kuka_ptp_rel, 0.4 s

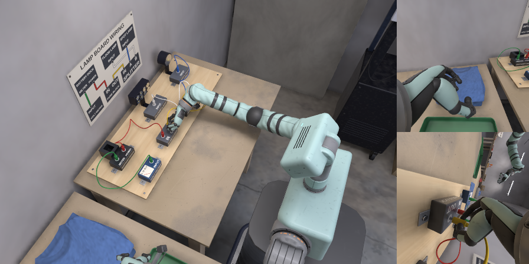R joints 59 30 -11 59 110 -86 -98, 683 -160 949, 72 32 -62, -40 91 0, 3, tips 14 27 90, 16 46 92, 6 38 52. L joints 2 83 27 115 104 -74 81, 470 401 1082, 23 -51 -83, -91 -41 0, 24, tips 14 -14 90, 13 -64 91, 5 -37 62. Torso joints 230. Base. Camera 179 554 2120, 25 -52 -82, -90 -43 0

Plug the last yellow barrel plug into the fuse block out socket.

R: PTP_REL {A1 0.23, A2 -0.44, A3 0.25, A4 -1.95, A5 0.02, A6 0.07, A7 -1.71}
R: GRIP(0.0)
R: SET_thumb({thumb_x 0.5, thumb_y 3.9, thumb_z -5.5})
R: SET_index({index_x 1.5, index_y -3.0, index_z -5.5})
L: PTP_REL {A1 0.24, A2 0.14, A3 -0.35, A4 -0.12, A5 -0.04, A6 0.13, A7 0.00}
L: GRIP(23.7)
